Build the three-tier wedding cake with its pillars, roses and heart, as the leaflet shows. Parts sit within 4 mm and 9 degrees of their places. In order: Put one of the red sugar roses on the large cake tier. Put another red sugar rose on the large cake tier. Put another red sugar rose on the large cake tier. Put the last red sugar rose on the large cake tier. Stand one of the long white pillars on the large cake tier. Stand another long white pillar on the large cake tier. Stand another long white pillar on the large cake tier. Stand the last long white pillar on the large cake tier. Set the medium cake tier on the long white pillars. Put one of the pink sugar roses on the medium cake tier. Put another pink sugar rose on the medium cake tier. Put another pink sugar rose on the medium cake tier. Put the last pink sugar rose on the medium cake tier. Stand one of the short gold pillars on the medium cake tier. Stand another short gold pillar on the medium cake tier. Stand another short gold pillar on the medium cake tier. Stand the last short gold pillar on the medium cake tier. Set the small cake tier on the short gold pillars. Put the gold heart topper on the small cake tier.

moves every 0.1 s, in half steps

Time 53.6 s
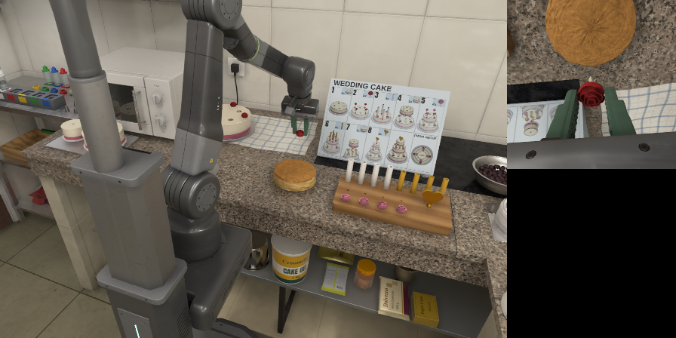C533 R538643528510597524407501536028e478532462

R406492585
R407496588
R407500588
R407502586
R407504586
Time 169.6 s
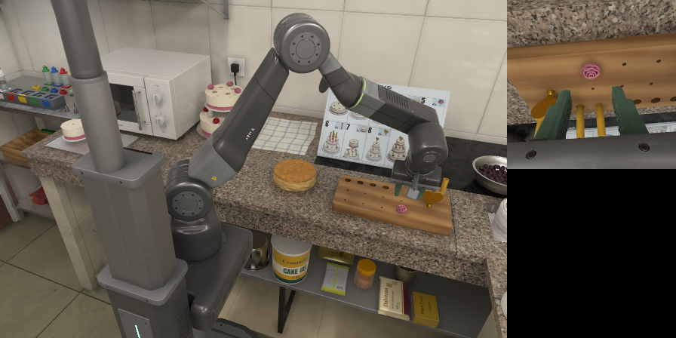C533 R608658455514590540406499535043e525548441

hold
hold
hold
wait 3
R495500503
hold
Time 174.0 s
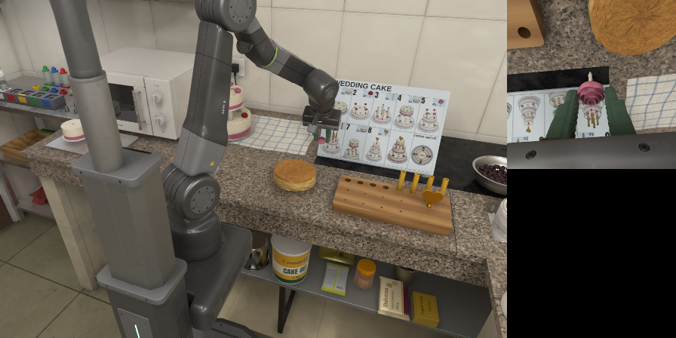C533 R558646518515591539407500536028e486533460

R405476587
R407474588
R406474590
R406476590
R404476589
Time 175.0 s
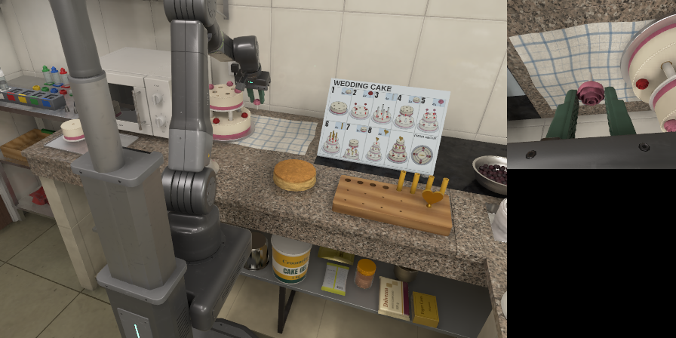C533 R503632571515591539407500536028e467533471

R407476588
R407476588
R407476588
R407474588
R410476585
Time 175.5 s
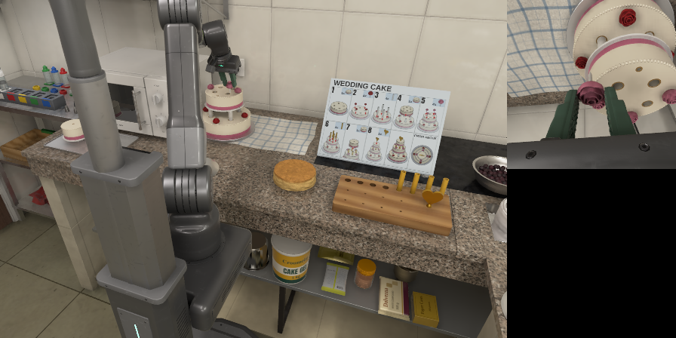C533 R477625596515591539407500536028e458539486

R423490570
R441504554501500503500
R467516531
R488522513
R497514501
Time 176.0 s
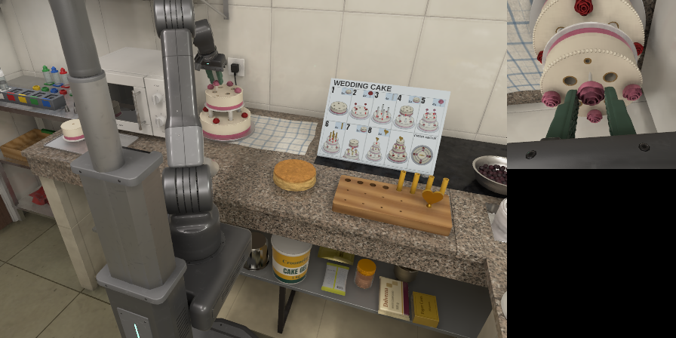C533 R466629607514591539407499536028e452546496

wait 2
R501498496
hold
R504498495
R504498493
hold
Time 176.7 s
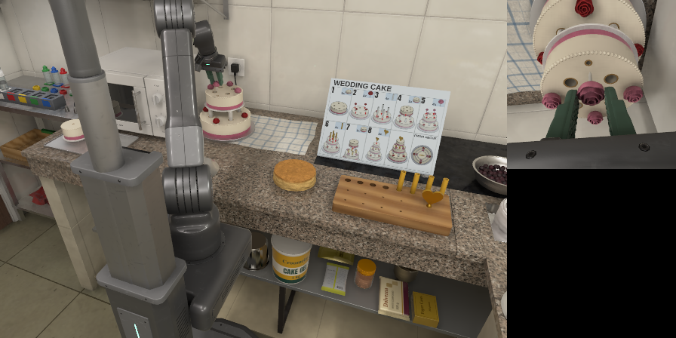C533 R466629607514591539407499536028e453546496

hold
R503510499
R503522499
R503530499
R501534498
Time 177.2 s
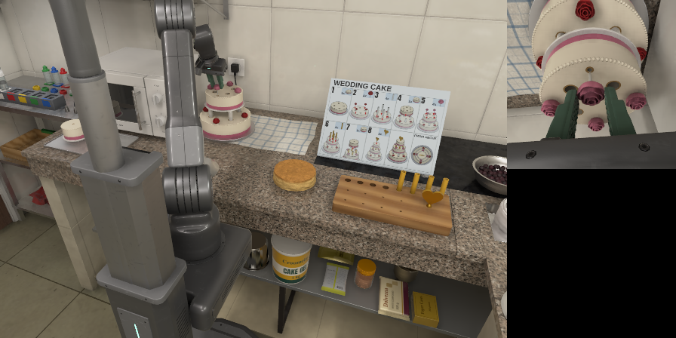C533 R466632607514591539407499536028e453547498

R501532496
R501526496
R501514496
hold
hold
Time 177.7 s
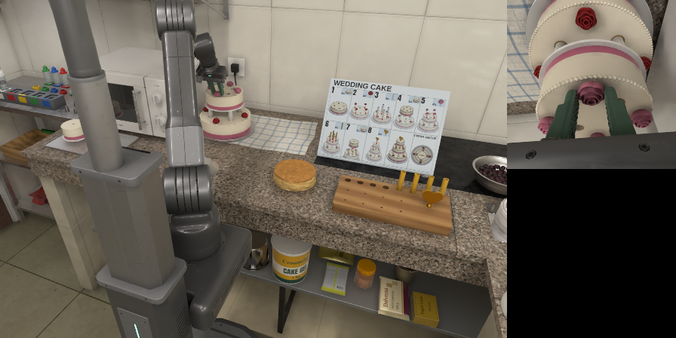C533 R466639607514591539407499536028e452548500

hold
R501498498500500500515
hold
hold
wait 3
R501494498
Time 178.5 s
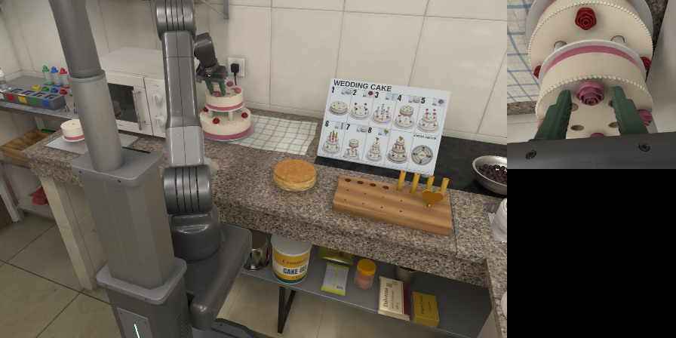C533 R466639607514591539407499536043e452548500

R501480498
R504464495500500500486
R513450485
R529446474
R554462454
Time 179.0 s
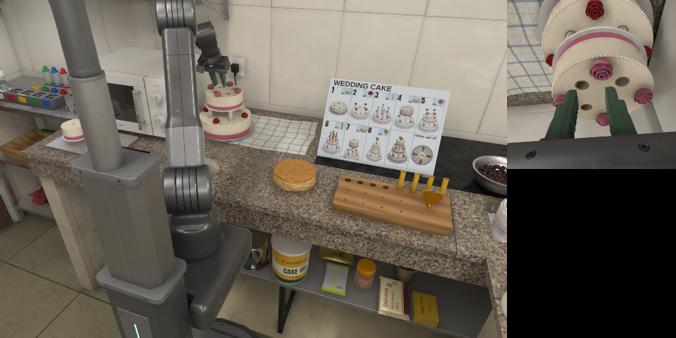C533 R471628603514591539407499536029e454545495

R578486435
R591502424503500499500
R597510420
R598514418503500499500
R598514418503500499500
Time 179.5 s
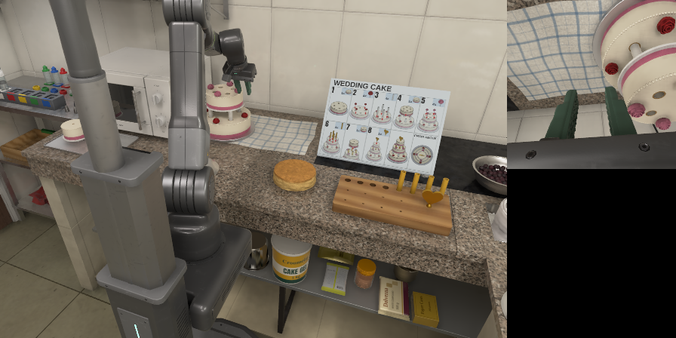C533 R496630582515590541406499535029e463537480

R598512418503502499500
R598512418503502499500
R595512419503500497500
R595512419503500497500
R597512420505500497500
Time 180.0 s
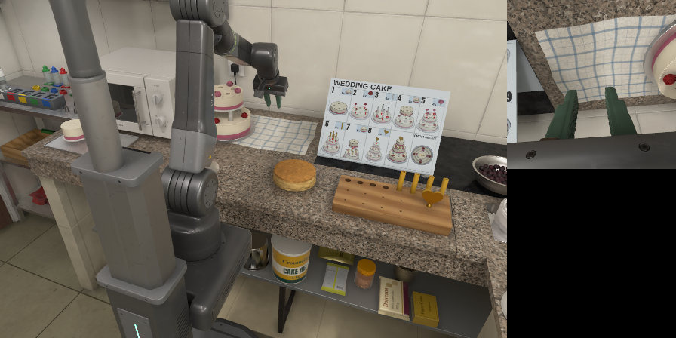C533 R523634559516588544407499536029e471533468

R597512420
R598512418503500497500
R595512419503500497500
R595512419503502497500
R597512420505502497500
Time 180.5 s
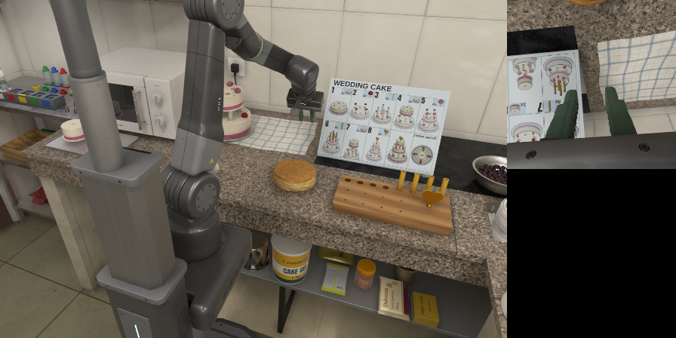C533 R550638537518586548407500536029e480532462

R597512420
R595512419503500497500
R595514419503500497500
R595514419503500497500
R595512421
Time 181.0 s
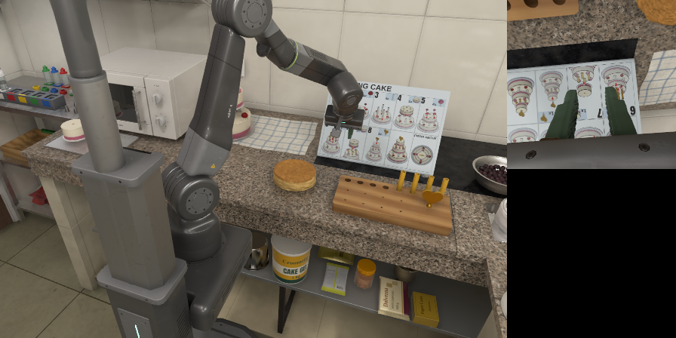C533 R578642515519584551407500536029e495535458

R595512421503500499500
R595512419503500499500
R595512419503500499500
R593512420
R590514424501502498500
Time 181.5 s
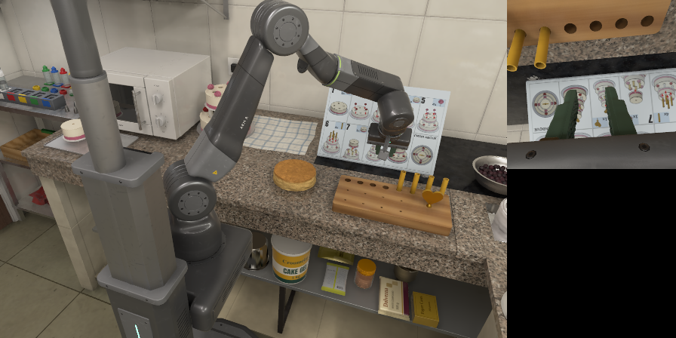C533 R604646492520582553407499536029e514543453

R578522435
R561530448501500498500
R535532469
R512526487
R501512498
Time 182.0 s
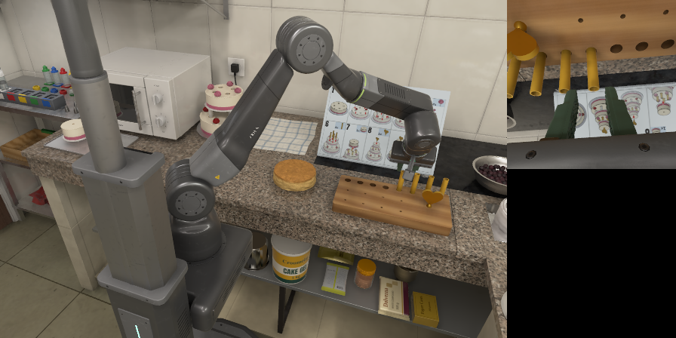C533 R616653483520582553407500536029e527551449

hold
R496500501
hold
R499500502
R505504516
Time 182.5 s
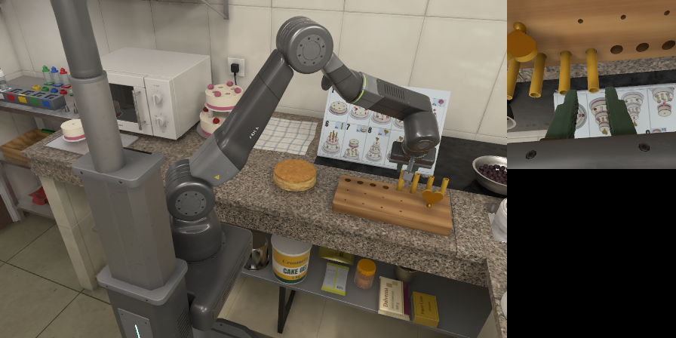C533 R616654483521582553407500536029e527551449

R510510535
R514520549
R515528551
R509536530
R499540508
